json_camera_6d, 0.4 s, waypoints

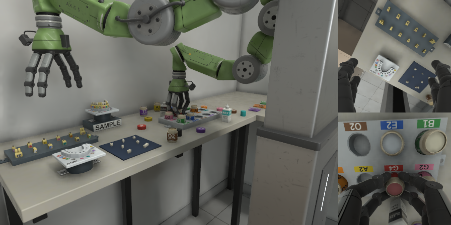R 39 -4 1042, -2 96 27, -71 17 -68, 11, tips 19 -13 145, 18 14 145, -18 14 145, -18 -14 146. L -303 -69 626, 0 97 25, 23 -25 94, 126, tips 18 74 147, 18 -74 147, -18 -74 147, -18 74 147. Base. Camera 304, 1 -97 -26
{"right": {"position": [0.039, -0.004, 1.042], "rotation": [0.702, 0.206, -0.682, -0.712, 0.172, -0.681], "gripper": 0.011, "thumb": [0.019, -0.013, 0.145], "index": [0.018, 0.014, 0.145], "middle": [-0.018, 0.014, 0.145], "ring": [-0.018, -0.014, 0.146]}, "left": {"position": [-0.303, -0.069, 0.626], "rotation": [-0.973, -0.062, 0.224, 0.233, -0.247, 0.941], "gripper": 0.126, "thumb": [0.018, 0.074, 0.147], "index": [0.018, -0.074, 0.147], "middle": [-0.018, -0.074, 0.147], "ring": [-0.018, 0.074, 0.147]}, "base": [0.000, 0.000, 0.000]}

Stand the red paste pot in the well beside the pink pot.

{"right": {"position": [0.040, -0.002, 1.042], "rotation": [0.701, 0.207, -0.682, -0.712, 0.172, -0.680], "gripper": 0.015, "thumb": [0.019, -0.016, 0.145], "index": [0.018, 0.016, 0.146], "middle": [-0.018, 0.016, 0.145], "ring": [-0.018, -0.015, 0.146]}, "left": {"position": [-0.303, -0.068, 0.626], "rotation": [-0.973, -0.062, 0.224, 0.233, -0.246, 0.941], "gripper": 0.126, "thumb": [0.018, 0.074, 0.147], "index": [0.018, -0.074, 0.147], "middle": [-0.018, -0.074, 0.147], "ring": [-0.018, 0.074, 0.147]}, "base": [0.000, 0.000, 0.000]}
